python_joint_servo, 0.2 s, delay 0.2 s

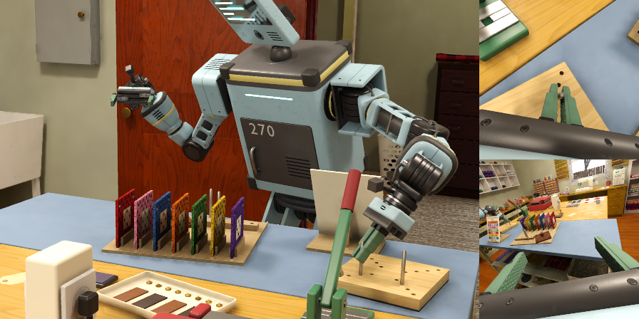R joints -5 33 81 123 -54 87 -41, 255 -481 260, 77 62 -16, 63 -78 1, 110. L joints 90 61 -63 48 -71 66 -60, 619 557 70, 48 -37 -80, -62 -79 -1, 7. Torso joints 437. Base. Camera 1864 1159 548, -79 -58 -20, -60 80 2
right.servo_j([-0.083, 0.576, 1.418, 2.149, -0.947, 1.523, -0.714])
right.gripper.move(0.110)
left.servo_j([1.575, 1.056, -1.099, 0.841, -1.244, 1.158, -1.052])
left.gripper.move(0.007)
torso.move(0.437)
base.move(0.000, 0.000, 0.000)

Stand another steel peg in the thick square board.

right.servo_j([-0.083, 0.577, 1.422, 2.149, -0.944, 1.524, -0.713])
left.servo_j([1.580, 1.064, -1.105, 0.863, -1.257, 1.164, -1.029])
left.gripper.move(0.032)
